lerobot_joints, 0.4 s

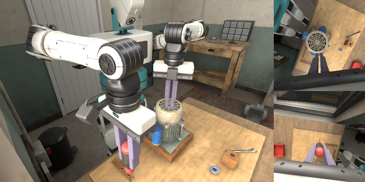R joints 120 31 -124 58 -60 90 99, 583 -299 260, 0 0 -100, -98 -18 0, 29. L joints 110 0 -93 68 109 -95 18, 475 -46 263, 1 0 -100, 76 65 1, 8. Torso joints 389. Base. Camera 808 -420 597, -73 49 -49, 57 82 -2
{"right_j1.pos": 119.5, "right_j2.pos": 30.5, "right_j3.pos": -123.5, "right_j4.pos": 57.8, "right_j5.pos": -59.5, "right_j6.pos": 89.8, "right_j7.pos": 99.4, "right_grip.pos": 22, "left_j1.pos": 109.7, "left_j2.pos": 0.3, "left_j3.pos": -92.6, "left_j4.pos": 67.5, "left_j5.pos": 108.8, "left_j6.pos": -95.2, "left_j7.pos": 18.2, "left_grip.pos": 6, "t1.pos": 389.3, "forward.pos": 0.0, "left.pos": 0.0, "turn_left.pos": 0.0}

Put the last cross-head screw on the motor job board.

{"right_j1.pos": 119.6, "right_j2.pos": 30.5, "right_j3.pos": -123.5, "right_j4.pos": 57.8, "right_j5.pos": -59.6, "right_j6.pos": 89.8, "right_j7.pos": 99.4, "right_grip.pos": 0, "left_j1.pos": 112.5, "left_j2.pos": 21.2, "left_j3.pos": -91.0, "left_j4.pos": 98.6, "left_j5.pos": 111.8, "left_j6.pos": -94.0, "left_j7.pos": 28.6, "left_grip.pos": 0, "t1.pos": 389.1, "forward.pos": 0.0, "left.pos": 0.0, "turn_left.pos": 0.0}
